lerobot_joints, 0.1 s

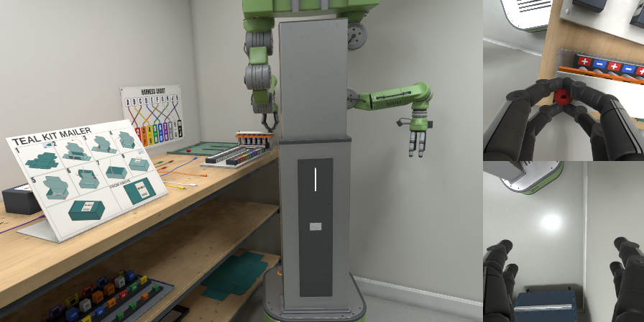R joints 98 -47 70 75 138 121 68, 40 -479 37, 0 0 -100, 89 -46 0, 126, tips 18 -74 147, 18 74 147, -18 74 147, -18 -74 147. L joints -7 -30 66 78 62 -149 -32, 418 155 113, 0 0 -100, 19 98 0, 0, tips 19 4 146, 18 -7 146, -18 -5 147, -18 6 146. Torso joints 811. Base. Camera -1508 200 370, 97 6 -22, 5 -100 -5
{"right_j1.pos": 98.2, "right_j2.pos": -46.7, "right_j3.pos": 70.1, "right_j4.pos": 74.5, "right_j5.pos": 138.2, "right_j6.pos": 121.4, "right_j7.pos": 67.7, "right_grip.pos": 100, "right_thumb_x.pos": 18.4, "right_thumb_y.pos": -73.8, "right_thumb_z.pos": 146.7, "right_index_x.pos": 18.4, "right_index_y.pos": 73.7, "right_index_z.pos": 146.7, "right_middle_x.pos": -18.4, "right_middle_y.pos": 73.7, "right_middle_z.pos": 146.7, "right_ring_x.pos": -18.4, "right_ring_y.pos": -73.7, "right_ring_z.pos": 146.7, "left_j1.pos": -7.0, "left_j2.pos": -29.7, "left_j3.pos": 65.5, "left_j4.pos": 77.7, "left_j5.pos": 61.6, "left_j6.pos": -149.5, "left_j7.pos": -32.2, "left_grip.pos": 0, "left_thumb_x.pos": 18.7, "left_thumb_y.pos": 4.3, "left_thumb_z.pos": 146.3, "left_index_x.pos": 18.4, "left_index_y.pos": -6.7, "left_index_z.pos": 146.4, "left_middle_x.pos": -18.4, "left_middle_y.pos": -5.4, "left_middle_z.pos": 146.5, "left_ring_x.pos": -18.4, "left_ring_y.pos": 5.5, "left_ring_z.pos": 146.5, "t1.pos": 810.6, "forward.pos": 0.0, "left.pos": 0.0, "turn_left.pos": 0.0}

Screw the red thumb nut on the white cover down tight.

{"right_j1.pos": 98.2, "right_j2.pos": -46.3, "right_j3.pos": 69.3, "right_j4.pos": 75.0, "right_j5.pos": 138.1, "right_j6.pos": 121.6, "right_j7.pos": 67.6, "right_grip.pos": 100, "right_thumb_x.pos": 18.4, "right_thumb_y.pos": -73.8, "right_thumb_z.pos": 146.7, "right_index_x.pos": 18.4, "right_index_y.pos": 73.6, "right_index_z.pos": 146.7, "right_middle_x.pos": -18.4, "right_middle_y.pos": 73.6, "right_middle_z.pos": 146.7, "right_ring_x.pos": -18.4, "right_ring_y.pos": -73.6, "right_ring_z.pos": 146.7, "left_j1.pos": -6.9, "left_j2.pos": -28.4, "left_j3.pos": 63.6, "left_j4.pos": 79.0, "left_j5.pos": 63.3, "left_j6.pos": -151.3, "left_j7.pos": -58.8, "left_grip.pos": 0, "left_thumb_x.pos": 18.2, "left_thumb_y.pos": -5.7, "left_thumb_z.pos": 141.3, "left_index_x.pos": 18.4, "left_index_y.pos": 8.4, "left_index_z.pos": 139.3, "left_middle_x.pos": -18.4, "left_middle_y.pos": 9.0, "left_middle_z.pos": 139.4, "left_ring_x.pos": -18.4, "left_ring_y.pos": -9.6, "left_ring_z.pos": 138.8, "t1.pos": 811.6, "forward.pos": -0.1, "left.pos": 0.0, "turn_left.pos": 0.0}
